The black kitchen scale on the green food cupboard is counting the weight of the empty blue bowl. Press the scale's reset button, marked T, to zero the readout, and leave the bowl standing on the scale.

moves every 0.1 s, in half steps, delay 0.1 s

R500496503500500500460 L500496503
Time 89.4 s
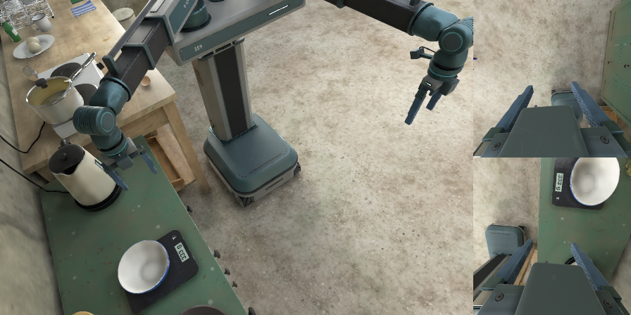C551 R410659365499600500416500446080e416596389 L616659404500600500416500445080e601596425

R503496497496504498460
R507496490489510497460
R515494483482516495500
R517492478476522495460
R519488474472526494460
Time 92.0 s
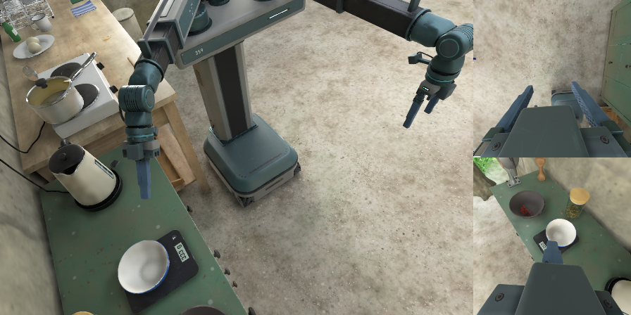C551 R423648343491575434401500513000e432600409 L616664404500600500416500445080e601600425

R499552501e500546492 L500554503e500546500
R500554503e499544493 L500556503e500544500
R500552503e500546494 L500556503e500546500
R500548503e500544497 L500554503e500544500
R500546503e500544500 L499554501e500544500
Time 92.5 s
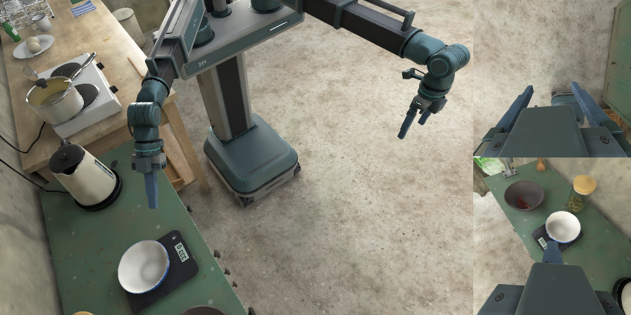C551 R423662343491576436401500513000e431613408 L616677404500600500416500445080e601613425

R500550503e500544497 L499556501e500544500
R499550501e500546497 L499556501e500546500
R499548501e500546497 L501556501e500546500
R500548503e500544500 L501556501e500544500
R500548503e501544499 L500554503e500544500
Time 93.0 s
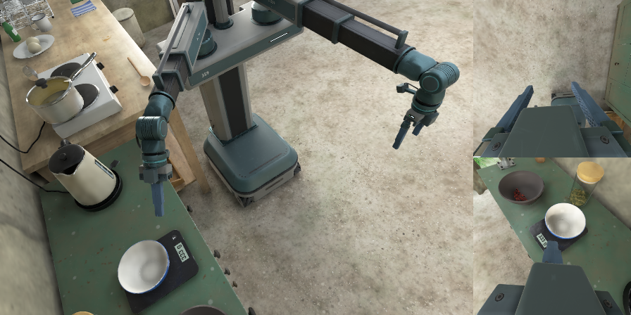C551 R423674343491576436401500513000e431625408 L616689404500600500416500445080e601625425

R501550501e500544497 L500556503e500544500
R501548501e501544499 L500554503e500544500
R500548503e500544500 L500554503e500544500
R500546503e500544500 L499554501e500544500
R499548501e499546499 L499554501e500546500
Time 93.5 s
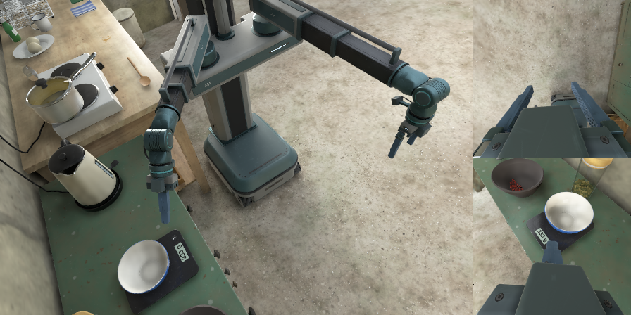C551 R423687343491576436401500513000e432637408 L616702404500600500416500445080e601637425

R499548501e500544497 L500556500e500544500
R499548501e500546497 L501556501e500546500
R500544503e501544501 L500550503e500544500
R500536503e501546507 L500542503e500546500
R500524503e501532504 L500530503e500532500
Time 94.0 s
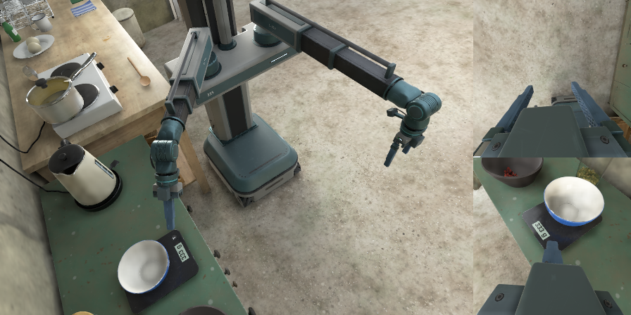C551 R423699343491575435401500513000e431650408 L616714404500600500416500445080e601650425

R501510501e501516501 L500512503e500516500
hold
L500496500
hold
hold
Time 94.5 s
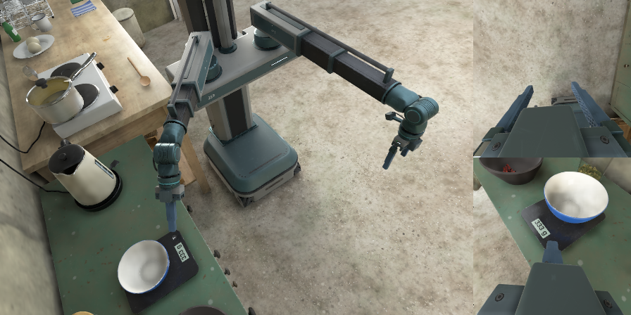C551 R423701343491575434401500513000e432654409 L616717404500600500416500445080e601654425

hold
R496508490507500499500
R493518479514500497500
R493524476520500498500
R496524482520500498500
R497518489517500498500
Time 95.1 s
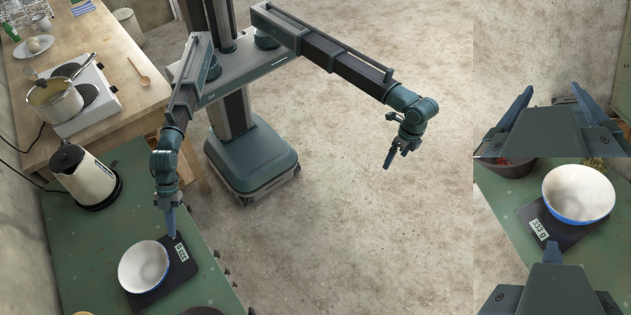C551 R422705339492580441401500513000e430654401 L616717404500600500416500445080e601654424

R499512496513500499500
R499508501510500499500
R500506503507500499500
hold
hold
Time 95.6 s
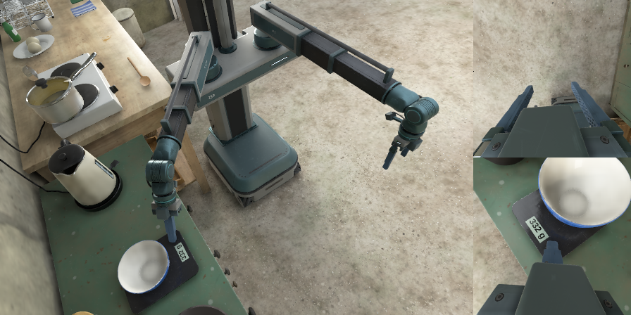C551 R421709337493587451401500513000e429654393 L616717404500600500416500445080e601654424

hold
R500494503496500501500
R500486503489500503500
R501474504480500502500
R503466509474500502540
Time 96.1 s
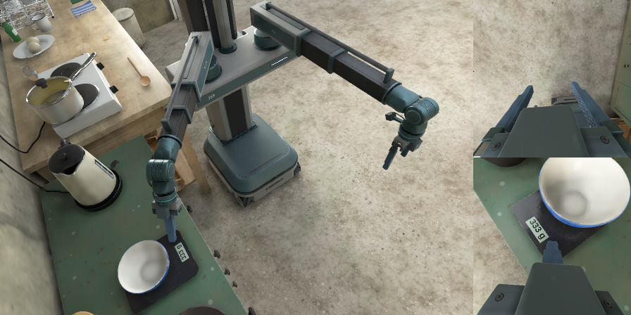C551 R421708337493585448401500513000e429654395 L616717404500600500416500445080e601654424

R504458516470500504540
R505452523467500504540
R506448527467500504540 L500496503
R508448531470500504540
R509454533474500502540
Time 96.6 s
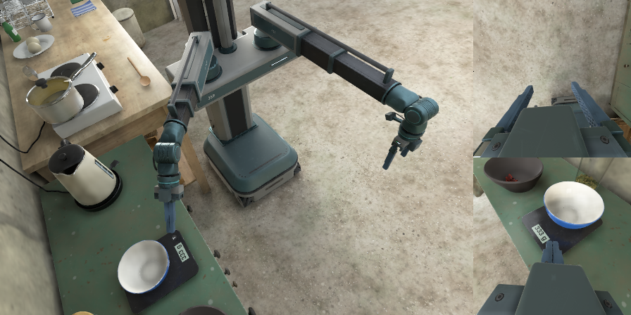C551 R423698341490569428401500513008e432654411 L616717404500600500416500445080e601654425

R508460531480500502540
R508470526486500503540
R505478520490500501529
R503486511494500500500
hold
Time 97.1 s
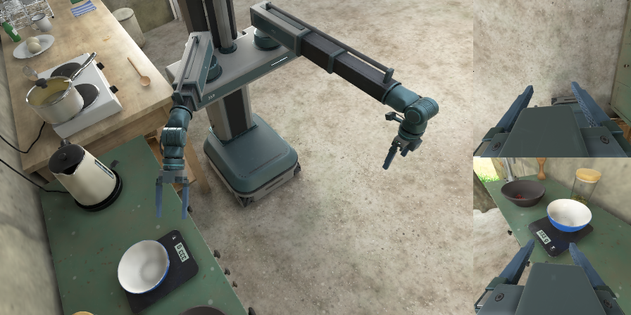C551 R425689348489555417401500513079e435654425 L616717404500600500416500445080e601654425

hold
hold
hold
R500496503
hold
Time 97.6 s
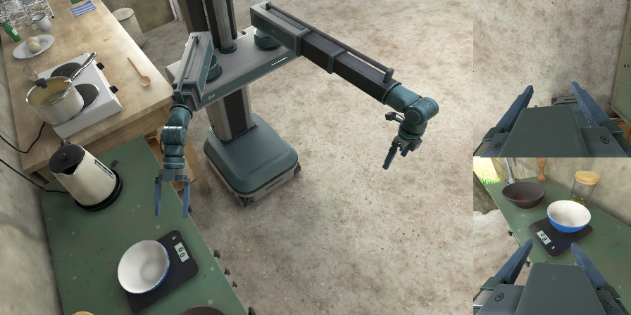C551 R425689349489554417401500513080e435654426 L616717404500600500416500445080e601654425

hold
R500496503
hold
hold
hold
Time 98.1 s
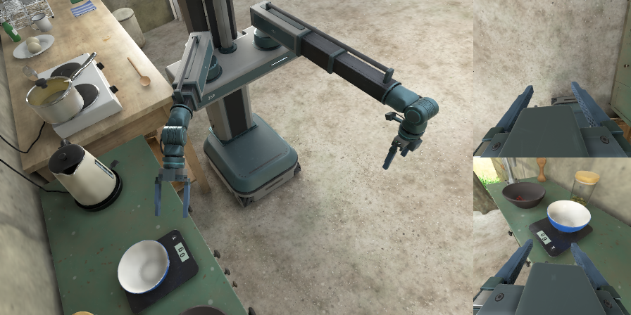C551 R425689349489554417401500513080e435654426 L616717404500600500416500445080e601654425

done
